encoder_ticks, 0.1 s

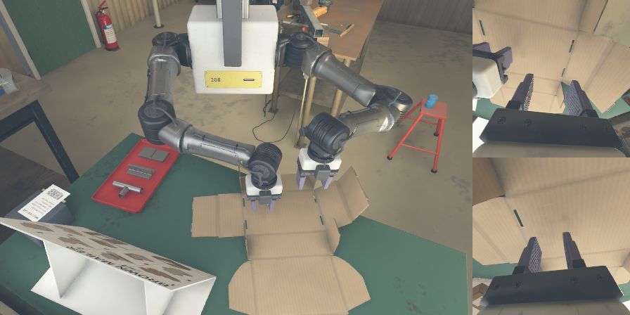R joints 84 0 -90 70 84 -88 66, 550 98 885, 0 0 -100, -8 100 0, 40. L joints 79 44 -69 100 86 -102 58, 539 230 975, 0 -5 -100, -8 100 -5, 58. Torso joints 256. Base. Camera 1096 41 1605, -72 -2 -70, -2 100 -1
3002,2043,1023,2844,3005,1050,2796,40,2947,2548,1263,3182,3024,885,2713,58,256,0,0,2048

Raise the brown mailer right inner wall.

3019,2111,1051,2914,3022,1034,2797,40,2895,2546,1236,3185,2967,925,2710,40,256,0,0,2048
